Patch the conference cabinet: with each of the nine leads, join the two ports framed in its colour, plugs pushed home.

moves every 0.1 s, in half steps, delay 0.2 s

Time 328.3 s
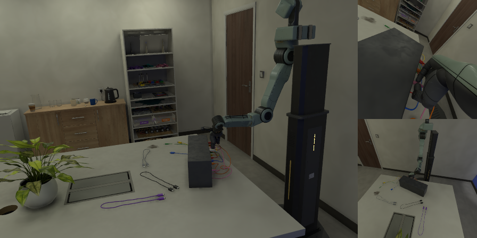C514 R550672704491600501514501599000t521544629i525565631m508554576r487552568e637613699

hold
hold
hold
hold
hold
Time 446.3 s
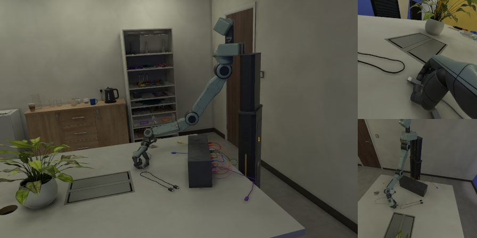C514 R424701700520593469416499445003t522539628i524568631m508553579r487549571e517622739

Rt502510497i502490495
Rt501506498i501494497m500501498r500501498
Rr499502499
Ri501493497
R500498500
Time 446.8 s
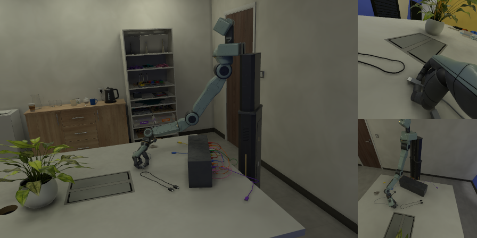C514 R424701700520593469416499445003t522539628i524569631m508554576r487551568e517623739

R500492500e500494500
R502482499e500482500
R500470500e500468500
R500460500e500462500
R500450500e504462501
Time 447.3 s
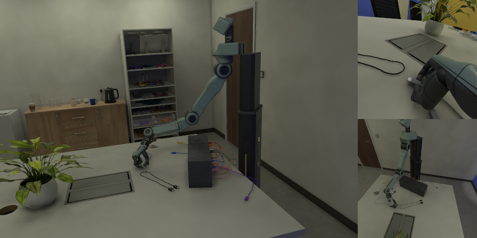C514 R424698700520593469416499445003t522539628i524569631m508554576r486552568e517619739

R502450499e504462501
R502454499e502460499
R500458500e500458500
R500460500e498458501
R500460500e498458501
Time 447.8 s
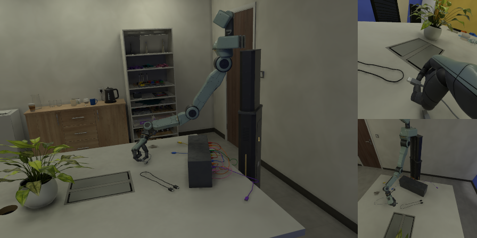C514 R424684700519593469416499445003t522539628i524569631m508554576r486552568e518608739

R500460500e500458500
R500462500e498458501
R500458500e500460500
R500460500t502506498e500460500
R501462502e500460500
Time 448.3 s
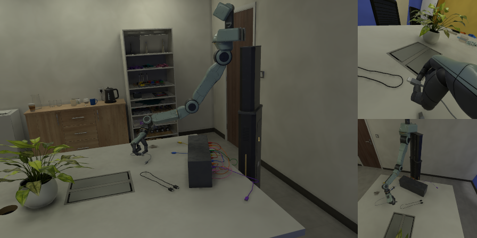C514 R424672700519593469416499445003t522539628i524569631m508554576r486552568e518596739

R500460500e500460500
R500460500e500460500
R500468500e496458501
R500480500e494462500
R500492500e496480501
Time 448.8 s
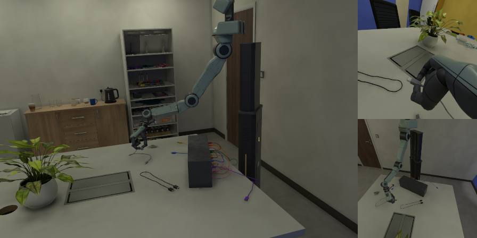C514 R424662700520593469416499445003t522539628i524568631m508554576r486552568e518585739

hold
hold
hold
hold
R500486500
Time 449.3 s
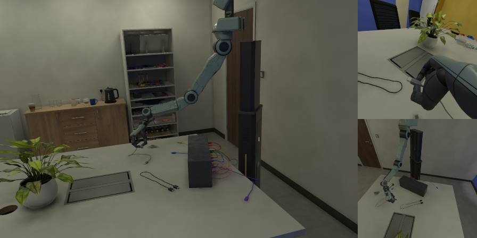C514 R424661700520593469416499445003t522539628i524568631m508554576r486552568e517583739

R500472500
R496454501496504501500
R492440502494510500500
R483426505489518497500t502507498i501493496
R475420505484524496500t503508497i502491495
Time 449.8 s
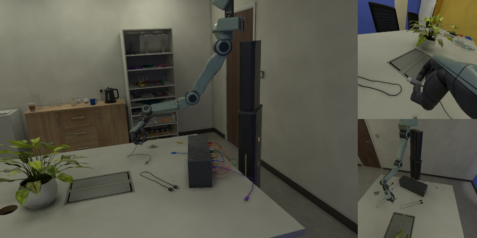C514 R423651700518592466414498449003t522539628i524568631m508554576r486552568e521585739

R472426504482528497500t503509497i502490495
R470436503482528497500t502511496i502489494
R470444503482528497500t502512495i502488493
R470446503482528497500t502511496i502489494
R470450505482528497500t502509497i502491495
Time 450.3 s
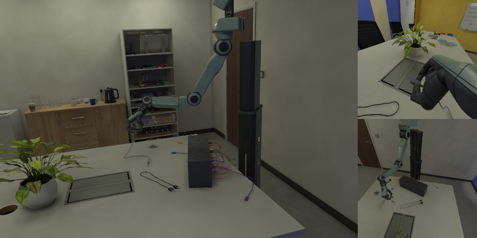C514 R415632701509585448404494473003t523539628i524568631m508554576r486552568e523586740

R468452505482528497500t502511496i502489494
R468450503483528499500t502512495i502488493
R468448503483528499500t502511496i502489494
R468448503482530497500t502507498i502493496r500500499
R465444502482530497500t502508497i502492495
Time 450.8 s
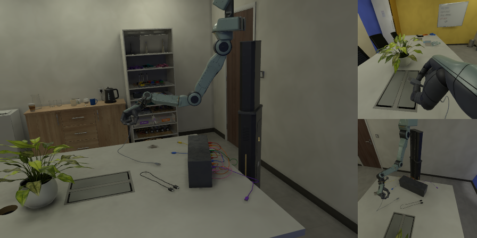C514 R405617701495575434400495501003t523539628i524568631m508554576r486552568e524587740

R459436504483528499500t502509496i502490494
R456430505485526498500t502511496i502489494
R456432505487520500500t502512495i502488493
R461442503492512500500t502513494i502487492
R473460502496506499500t502511495i501488493
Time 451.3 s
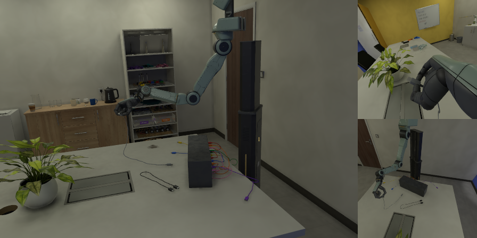C514 R393599702480565426403499526003t523539628i525568631m508554576r486552567e519584739

R484474501t502507498i502492496
R492486502t502506498i501494496
hold
hold
hold
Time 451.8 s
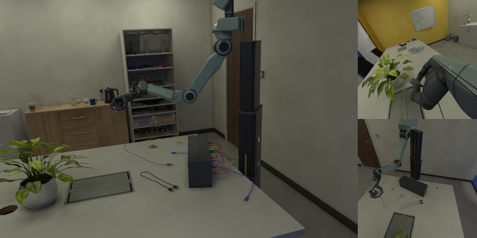C514 R389593702478563426404500529003t523539629i524568631m508554576r486552567e515581739

hold
hold
hold
hold
B496500498
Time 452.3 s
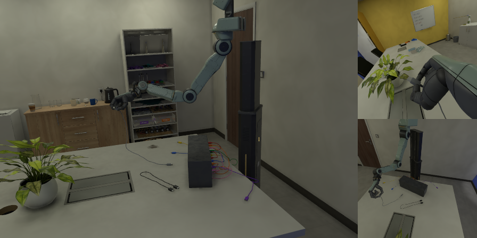C514 R389593702478563426404500529003t523539629i524568631m508554576r486552567e515581739

B488500495
B478500490
B469500485
B460501481
B453501479
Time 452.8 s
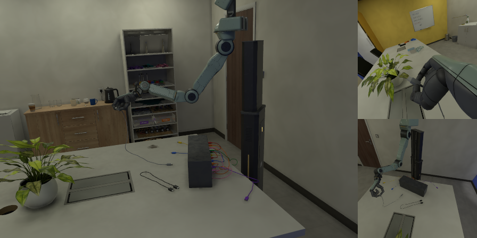C514 R397593704476563426405500532003t523539629i524568631m508554576r486552567e523581737

R502498501500502500500 B448501478
B445501476
B443501474
B441502475
B443501475
